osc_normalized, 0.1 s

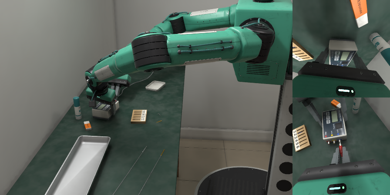R 654 140 23, 4 64 -76, 100 -6 0, 9. L 649 255 32, 12 -40 -91, 98 -7 16, 78. Camera 88 1425 675, 27 -86 -42, -96 -29 -3

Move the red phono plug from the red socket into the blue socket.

[0.004, 0.007, -0.002, 0.000, 0.000, 0.000, 1.00, 0.000, 0.000, 0.000, 0.000, 0.000, 0.000, -0.09]
